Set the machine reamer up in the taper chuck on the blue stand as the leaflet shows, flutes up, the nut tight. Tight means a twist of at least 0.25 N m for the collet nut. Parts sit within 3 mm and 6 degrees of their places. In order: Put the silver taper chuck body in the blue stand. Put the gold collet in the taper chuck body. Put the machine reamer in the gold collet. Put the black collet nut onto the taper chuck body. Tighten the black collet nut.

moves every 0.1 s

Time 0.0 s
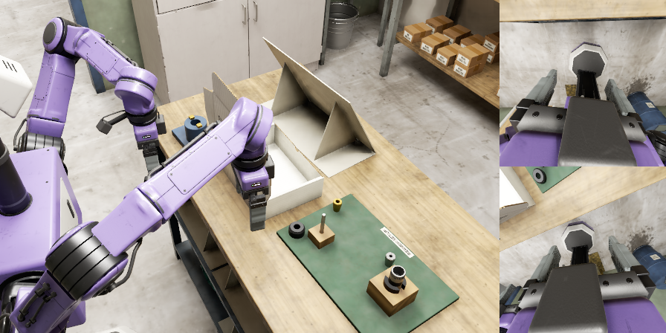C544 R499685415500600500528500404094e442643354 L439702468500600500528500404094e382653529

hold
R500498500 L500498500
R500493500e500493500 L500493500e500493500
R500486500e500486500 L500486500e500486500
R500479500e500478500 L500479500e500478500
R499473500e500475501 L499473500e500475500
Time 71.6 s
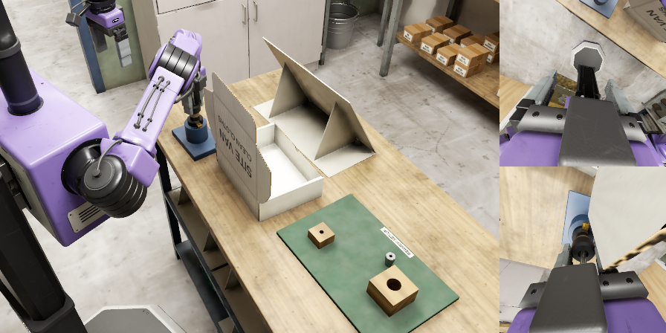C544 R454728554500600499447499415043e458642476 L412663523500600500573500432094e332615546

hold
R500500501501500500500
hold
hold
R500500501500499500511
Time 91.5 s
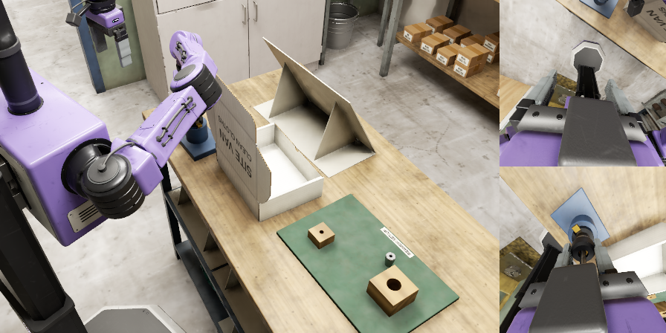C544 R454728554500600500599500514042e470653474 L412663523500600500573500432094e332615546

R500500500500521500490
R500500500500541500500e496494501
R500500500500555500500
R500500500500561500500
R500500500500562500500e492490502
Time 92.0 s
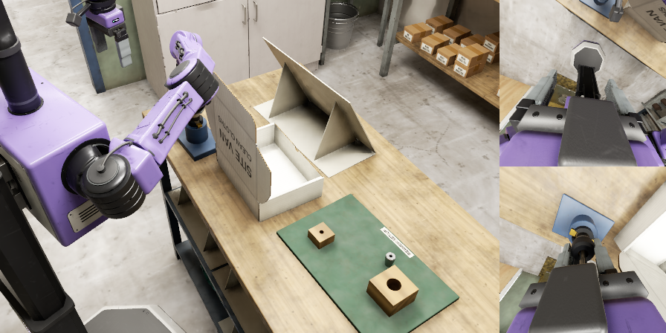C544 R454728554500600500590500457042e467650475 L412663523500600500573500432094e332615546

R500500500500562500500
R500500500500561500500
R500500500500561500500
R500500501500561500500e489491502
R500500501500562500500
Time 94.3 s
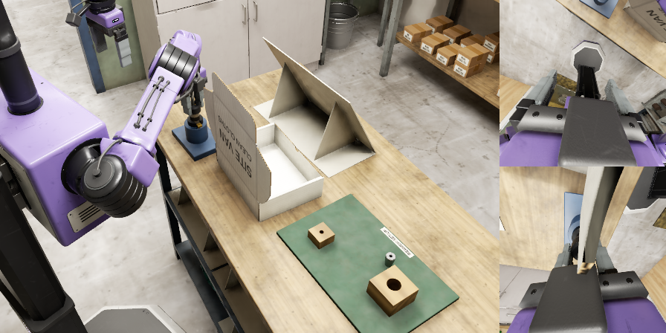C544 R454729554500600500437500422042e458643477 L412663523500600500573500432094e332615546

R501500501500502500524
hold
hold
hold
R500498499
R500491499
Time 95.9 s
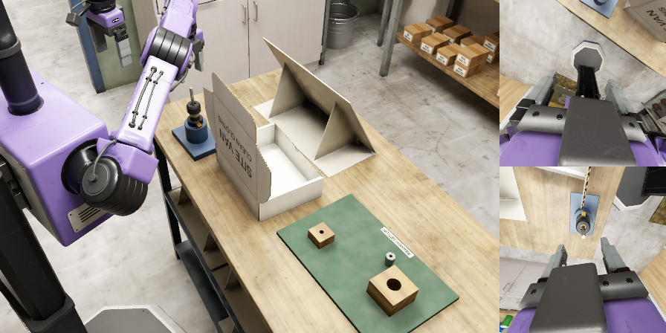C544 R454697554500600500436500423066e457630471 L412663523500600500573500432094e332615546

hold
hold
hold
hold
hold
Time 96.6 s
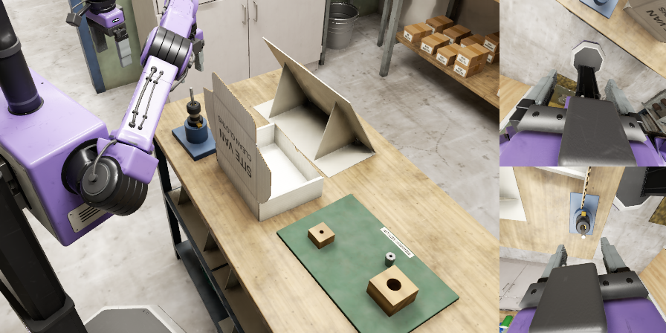C544 R454698554500600500436500423066e457630472 L412663523500600500573500432094e332615546

hold
hold
hold
hold
R500499500
done
